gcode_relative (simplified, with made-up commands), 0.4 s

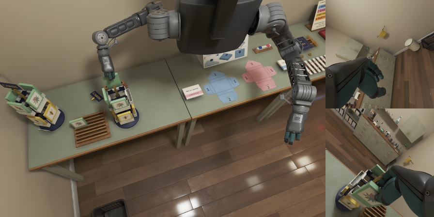R 27 -543 397, 5 -16 -99, 96 28 0, 9, tips 15 33 124, 23 57 125, 6 57 125, -11 43 56. L 493 335 420, 42 20 -89, -76 60 -22, 24, tips 15 -27 125, 24 -66 126, 6 -66 125, -10 -40 66. Base. Camera 755 -281 1311, -47 3 -88, 8 100 -1

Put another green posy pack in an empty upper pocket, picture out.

T1 G91 G1 X1.5 Y0.6 Z-3.0 A0.0 B0.0 C0.0 S0.0
T2 G91 G1 X0.0 Y0.0 Z0.0 A0.0 B0.0 C0.0 S24.4
